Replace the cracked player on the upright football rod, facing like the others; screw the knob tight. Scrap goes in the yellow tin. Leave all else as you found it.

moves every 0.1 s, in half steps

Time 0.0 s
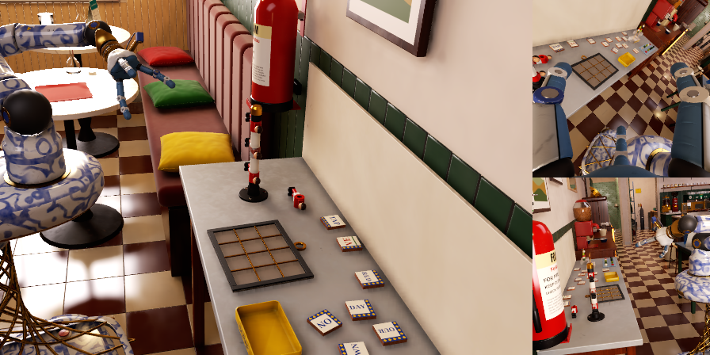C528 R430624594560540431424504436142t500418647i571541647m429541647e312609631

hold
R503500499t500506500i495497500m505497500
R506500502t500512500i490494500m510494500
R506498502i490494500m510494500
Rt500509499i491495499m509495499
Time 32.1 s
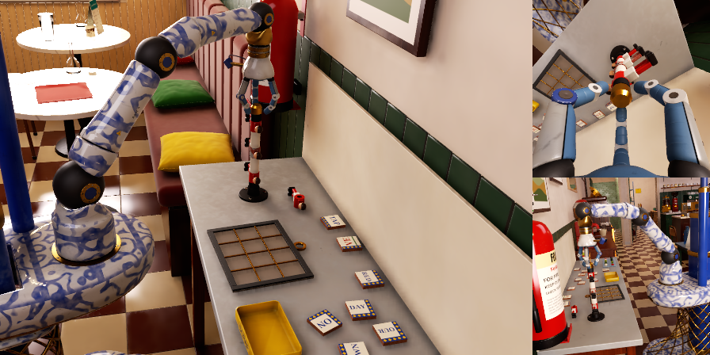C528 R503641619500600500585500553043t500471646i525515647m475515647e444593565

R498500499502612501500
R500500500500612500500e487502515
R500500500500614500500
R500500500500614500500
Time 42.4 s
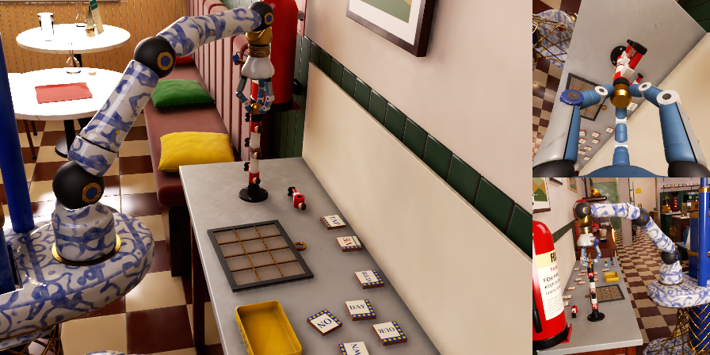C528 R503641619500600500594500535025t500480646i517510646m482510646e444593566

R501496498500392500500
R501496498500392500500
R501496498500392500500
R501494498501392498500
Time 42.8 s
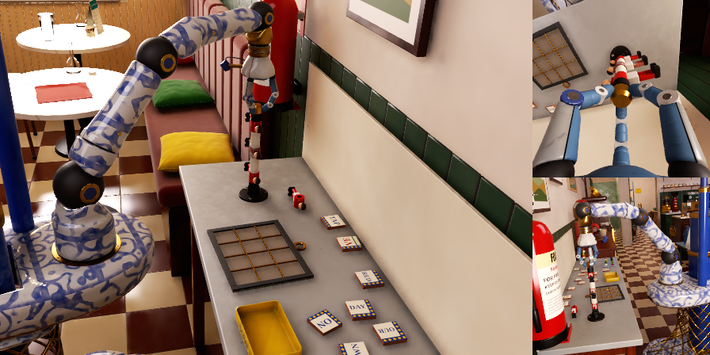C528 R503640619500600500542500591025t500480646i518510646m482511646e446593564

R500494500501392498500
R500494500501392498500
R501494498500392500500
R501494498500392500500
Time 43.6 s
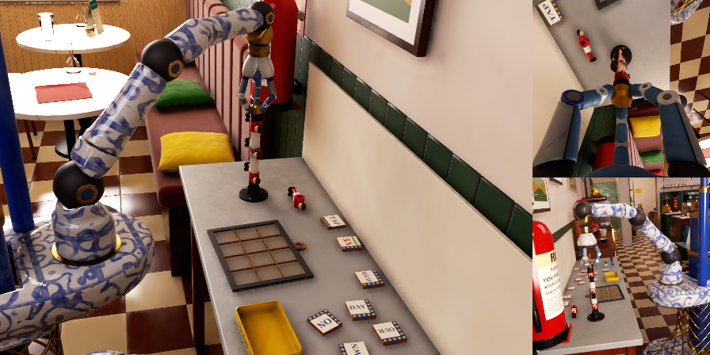C528 R503640619500600500410500543025t500481646i518511646m482511646e449593560

R501494498500392500500
R499492497501392498500
R499492497501392498500
R500496500500400500500
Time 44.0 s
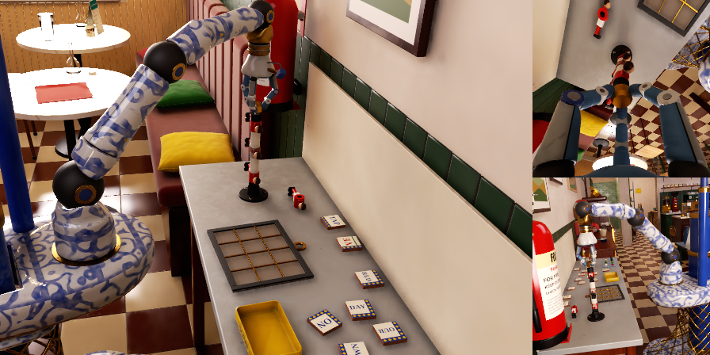C528 R503639619500600500405500468025t500481646i518510646m482511646e451594559

R500500500500436500500
R499500497500476500500m518489490
R499500497500496500500
hold
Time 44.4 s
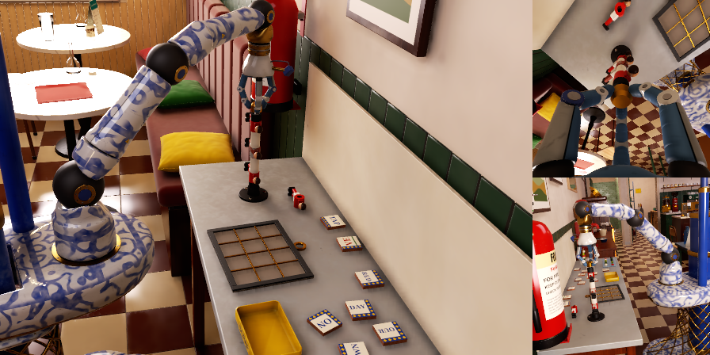C528 R503639619500600500419500442025t500481646i518510646m482511646e452594559

R501496498
R501482498
R499468497
R495454494502502497500
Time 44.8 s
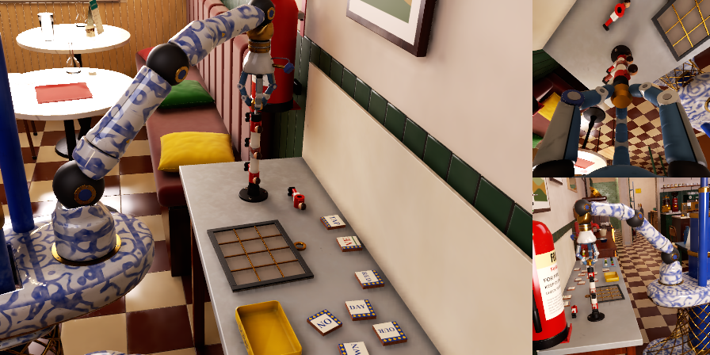C528 R503636619500600500418500442025t500481646i518510646m482511646e452595560

R488450492507504493500t500509496i489492494m512492494
R480472484515510489500t500510495i488492493m513491493
R473504476521516483500t500512494i486491492m515490491
R467524470524520480500t500514493i483490491m517490490
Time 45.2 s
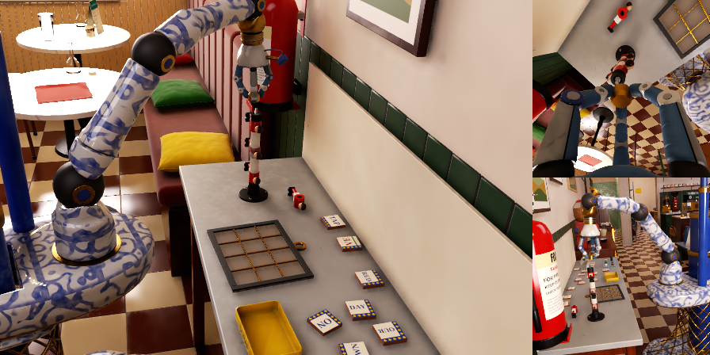C528 R500631616508599509415512448025t500480646i518510646m482511646e443585550

R463528469525520478500t500515493i483490491m518489490
R461530468525520481500
R461532465524522483500
R459538462524524487500
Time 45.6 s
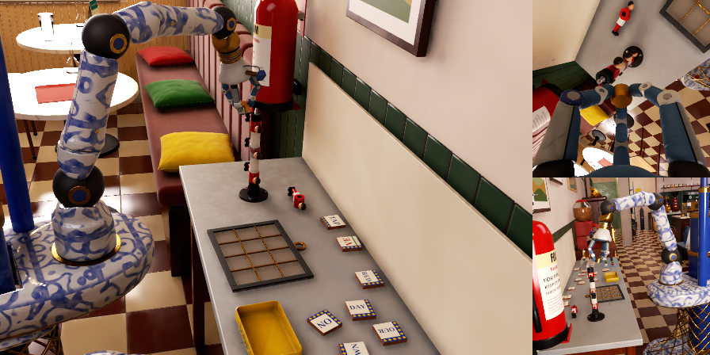C528 R493638610525594524412532465025t500480646i518510646m482511646e422574536

R454546461523526492500
R456560465517530500500
R461574475512532508500
R470582487504532515500
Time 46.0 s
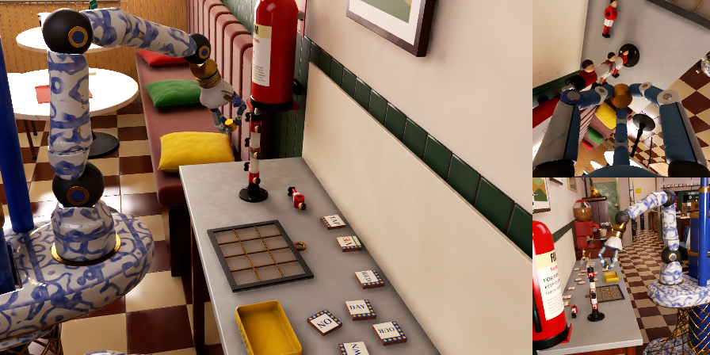C528 R484650604532590530408537489025t500480646i518510646m482511646e407572532

R473586493502532518500
R475584497498532520500
R477580498494530520500
R480576498490528522500
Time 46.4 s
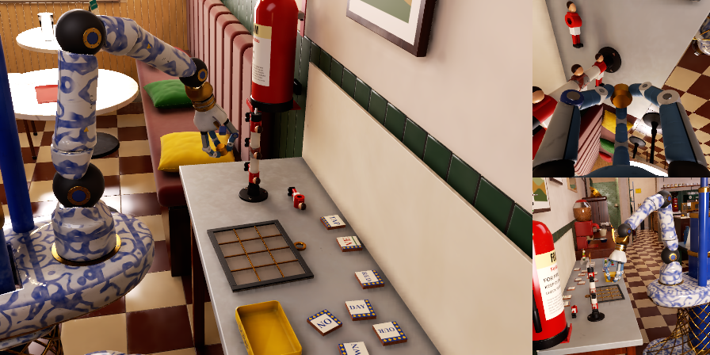C528 R479668602526594523404524510025t500480646i518510646m482511646e414573534

R481574499488528521500
R482570497487528523500
R482568497487528523500
R482568497487526523500
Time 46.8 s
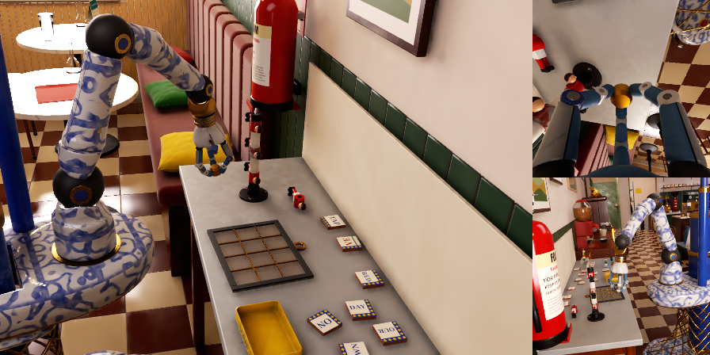C528 R475683602514599510405511528025t500480646i518510646m482511646e427576540

R483570500485526521500
R486572500487524518500
R488572499491518513500
R492566497494510508500
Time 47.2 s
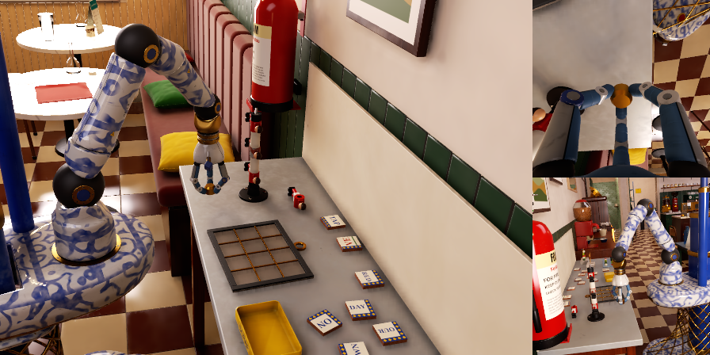C528 R471699601502600500410502543025t500480646i518510646m482511646e439582548

R496556499
R500540500
R500524500
R498512499
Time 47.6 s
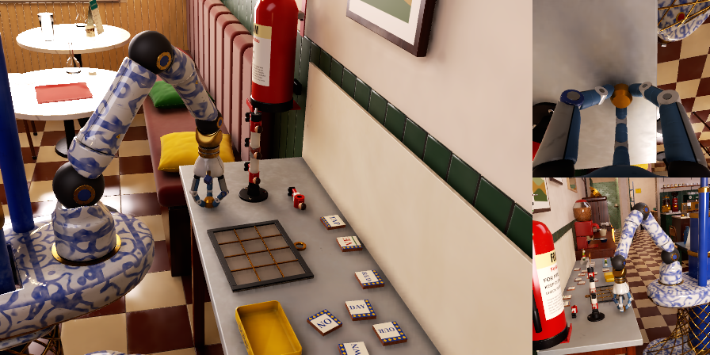C528 R471708601500600499411501545025t500480646i518510646m482511646e444586552

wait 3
Rt500508497i491495496m509494496
Rt500500501i499500500m501500500
Rt500499500i501500500m499500500
Rt500498500i501501500m499501500
Rt500498499i502501500m498501500
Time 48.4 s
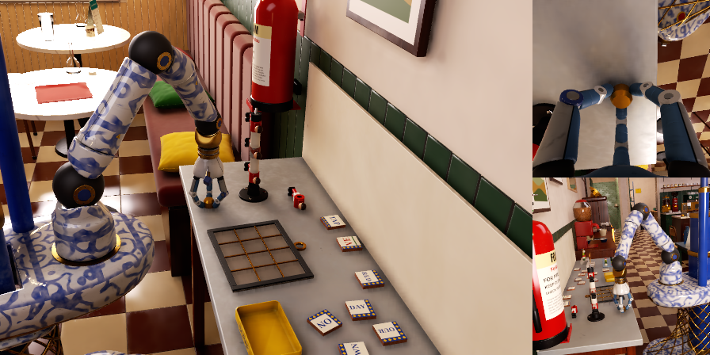C528 R471708601500600499411501545029t500478646i520511646m481512646e444586553

R500496500t500498500i502501500m498501500
R500478500t500492500i507504500m493504500
R502454501
R502434501503504499500
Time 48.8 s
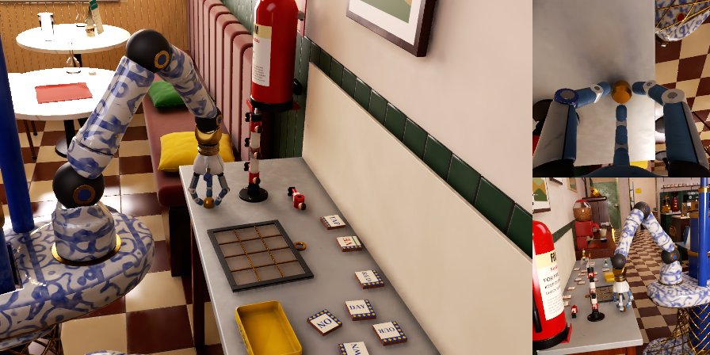C528 R471704601500600499410501545041t500472646i525514646m476514646e442585551

R504422505507508497500m497501501
R508420513515516493500
R514422519520522489500
R514424522524526487500
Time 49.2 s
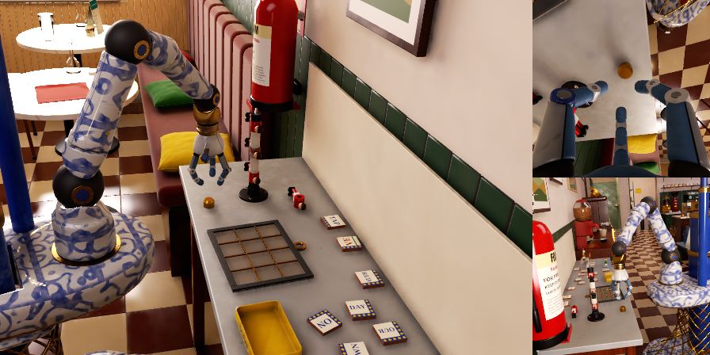C528 R472688604506600508416501554046t500470646i527515646m473516647e432578544

R513424524525528488500
R513424524525528488500
R516424523525528488500
R517422524524528490500
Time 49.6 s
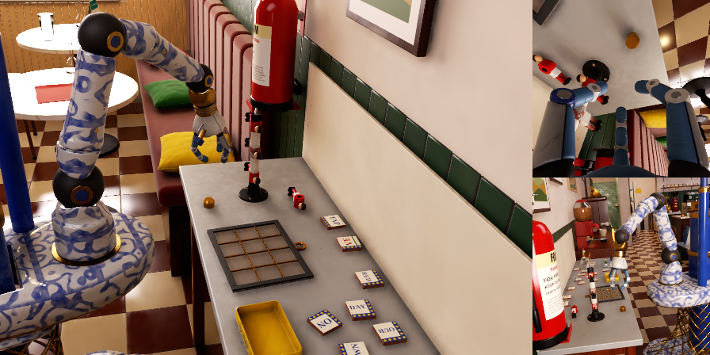C528 R476672609518596523428497569046t500470646i527515646m473516647e421574538

R516418526523530492500
R517412529522530496500
R519408528523532499500
R529408528519534504500
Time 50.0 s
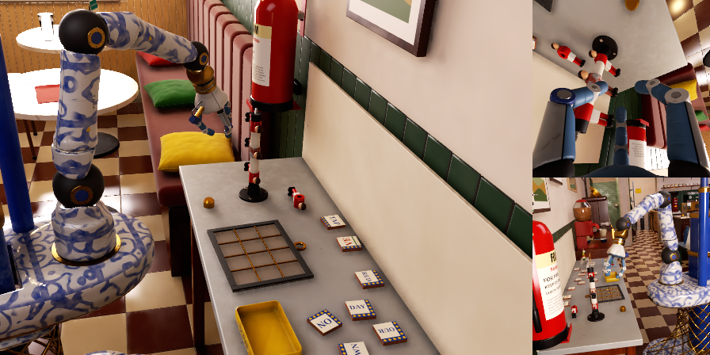C528 R480654615527590533445487582046t500470646i527515646m473516647e413573535

R538414526513534509500
R552436519501530516500
R565458511491526520500
R566474507484522523500
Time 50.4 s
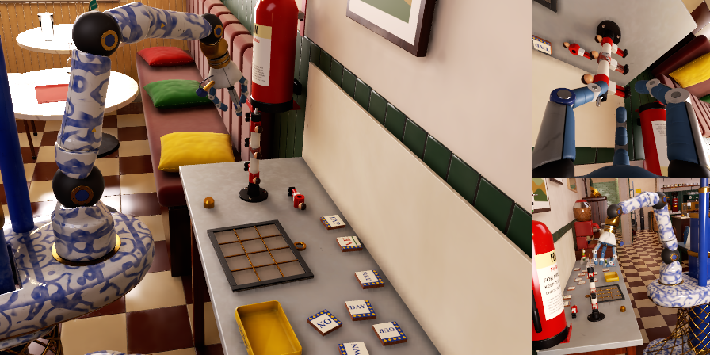C528 R490639619525592529467480592046t500470646i527515646m473516647e422575539

R560480505480520525500
R554482503477518526500
R549490503477516523500
R533522501483512515500
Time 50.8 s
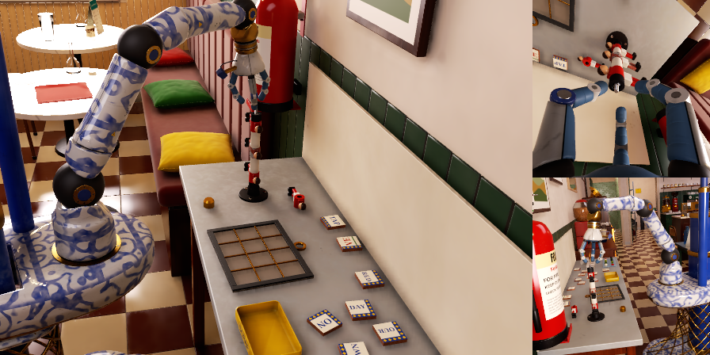C528 R501635619511599512482490598046t500470646i527515646m473515647e441584551

R519552501490506508500
R507556500
R503542499499500502500
R498524499
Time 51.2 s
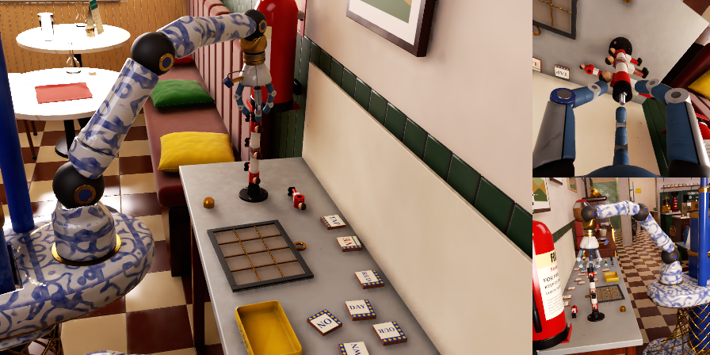C528 R503645619508599507485494599046t500470646i527515646m473515647e445587554

hold
hold
R500498500
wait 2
Rt500502501i498499501m503499500
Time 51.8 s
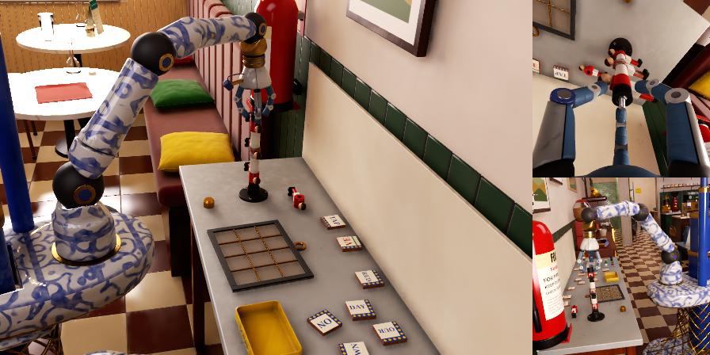C528 R503646619507599507485494599046t500470646i527515646m473515647e445587554

Rt500507501i494497501m508496500
Rt500511501i490495501m511494500
R499498502t500511500i489494500m510494500
Rt500505498i494497498m505497498
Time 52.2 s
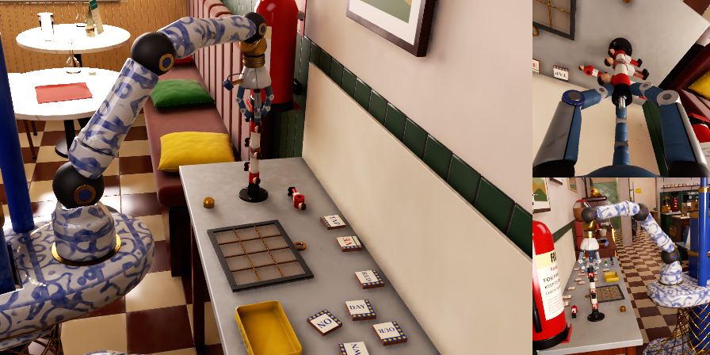C528 R503646619507599507485494599026t500479648i519511648m482510647e445587554

Rt500502499i498499499m501499499
Rt500506497i494496497m506497497
Rt500510496i489493495m511494495
Rt500513495i485491493m515492493
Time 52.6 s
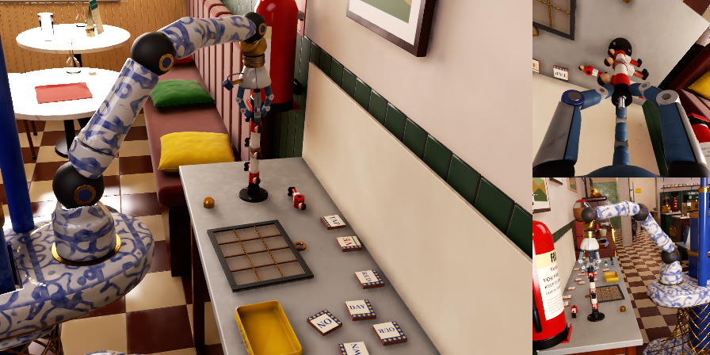C528 R503646619507599507485494599024t500480646i518510647m483510646e445587554

R500500500i485492493m514492493
R500496500
R500478500
R498454499
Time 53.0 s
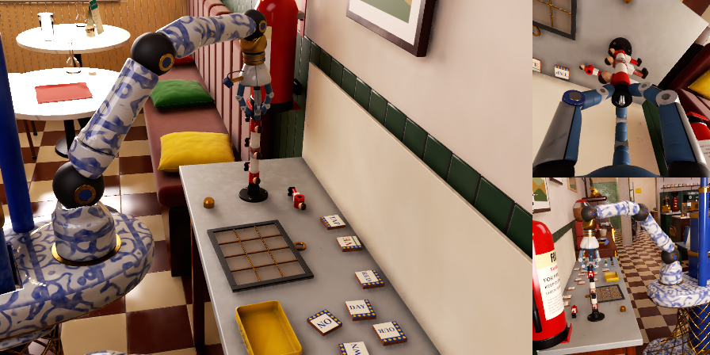C528 R503643619507599507485494599023t500481646i518510647m483510646e445587554

R498434499
R499426497501502498500
R498452482508508491500
R493486464516514484500
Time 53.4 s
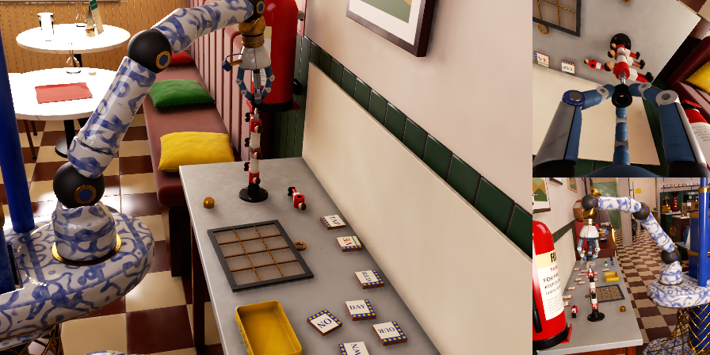C528 R503632617512599511489491599023t500481646i518510647m483510646e443586553

R489516449519520479500
R492538445520522478500
R492550441522524479500
R490554434523526482500
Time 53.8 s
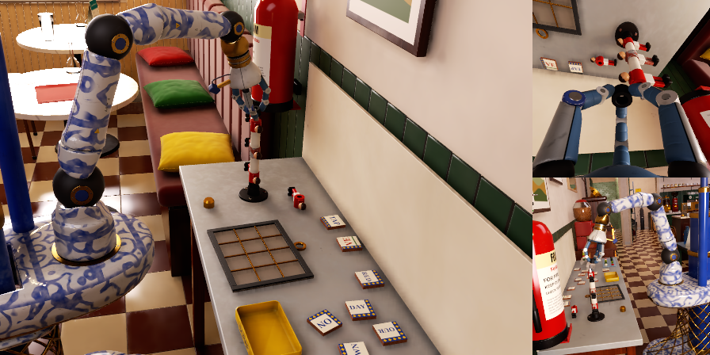C528 R502640606529593522502476597023t500481646i518510647m483510646e426575539

R486564432521528488500
R484576435518530495500
R479590449512532504500i485493493m513491493
R476600464506534512500
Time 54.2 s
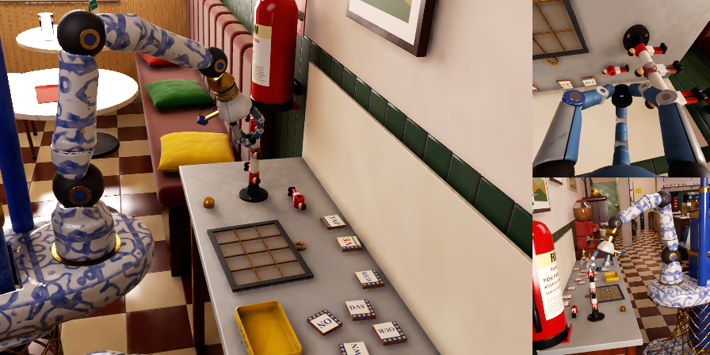C528 R498657594537589525522465591023t500481646i518510647m483510646e414572533

R474602477499534519500
R473600483496532524500
R475594487491530523500
R476588488488528524500
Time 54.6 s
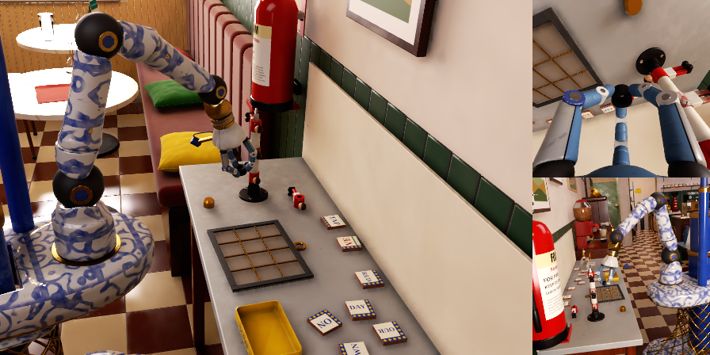C528 R492677590527595515548473584023t500481646i517510647m483510646e421574536

R478584490486528524500
R479582488486528524500
R482582490488524521500
R486582493490520518500
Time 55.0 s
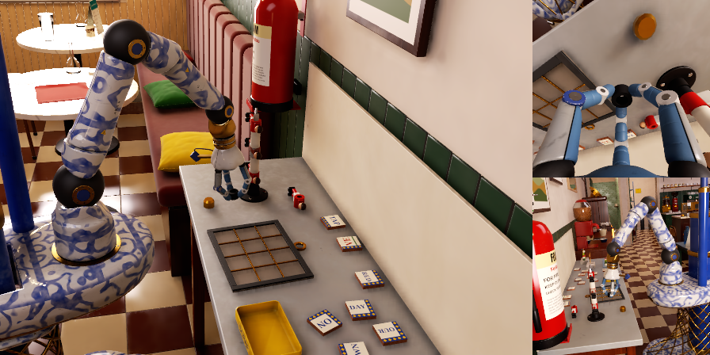C528 R488695588513599502565490575023t500481646i517510647m483510646e433579543

R492576494495512511500
R497564498
R498544499
R498528499500500500500
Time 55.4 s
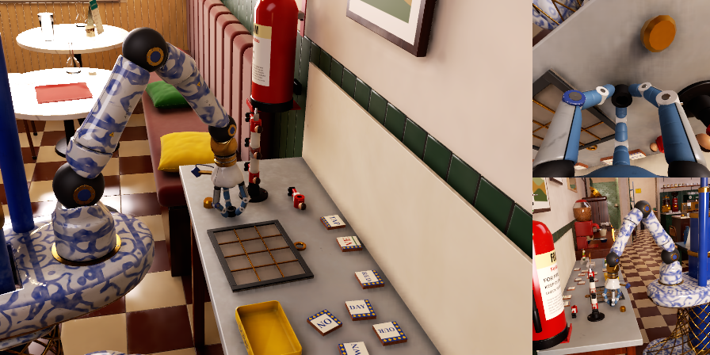C528 R487707587510600500569493573023t500481646i517510647m483510646e442584549

R500512500
R500504500
hold
hold
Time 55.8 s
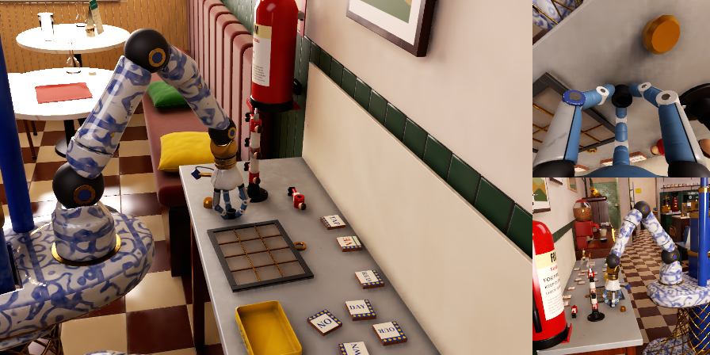C528 R487708587510600500568493573023t500481646i517510646m483510646e443584550

Rt500507497i490495496m509494496
R500502500500502500500t500502499i497498499m503498499
Rt500499500i501500500m499500500
R500502500500500500500t500499500i501501500m499500500
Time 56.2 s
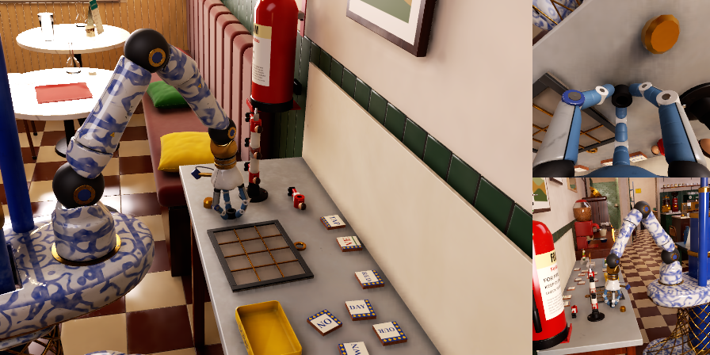C528 R487708587510600500569493572026t500480646i518511647m481511647e443584550

Rt500498500i502501500m499501500
R500498500t500497500i502501500m498501500
R500480500t500493500i505503499m495503499
R500460500t500487500i509505499m490505499
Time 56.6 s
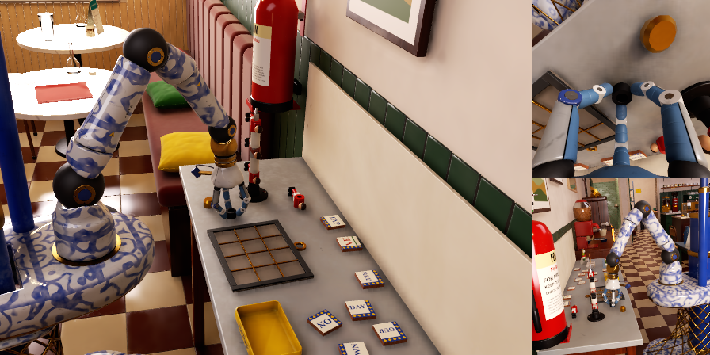C528 R487705587510600500569493572034t500475646i522513646m478512646e442584549

R500440500501498498500t500487500i511506500m489506500
R503428502502498497500
R511418505508492488500
R518412510514486480500i502501500
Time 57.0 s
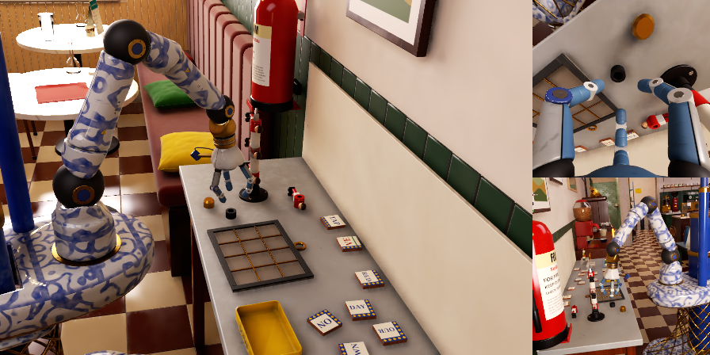C528 R489690588516599504565486575056t500464646i531518647m469517646e433579543

R522410510517484475500
R525408513518482474500
R527406514517482475500
R526400515516480477500
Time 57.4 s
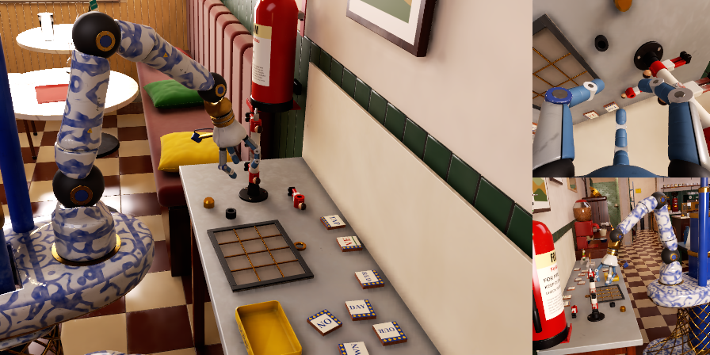C528 R494671591531593519551466579056t500464646i531518647m469518646e420574535

R527400517511480481500
R527402524506480485500
R525410541500480493500
R519418560496480502500
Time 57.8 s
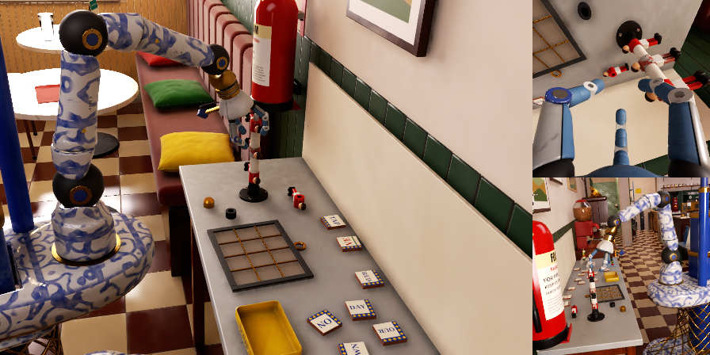C528 R499650598535590527536460585056t500464646i531518647m469518646e415573533

R516430575495480514500
R514440578496480524500
R514446575497480529500
R511458568497480529500
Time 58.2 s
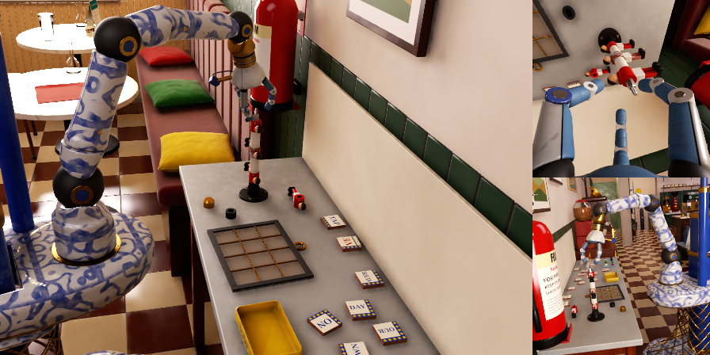C528 R502638614516595527529469590056t500464646i531518647m469518646e429577540

R509498547497486522500
R506540526498492513500
R502562511
R501566503
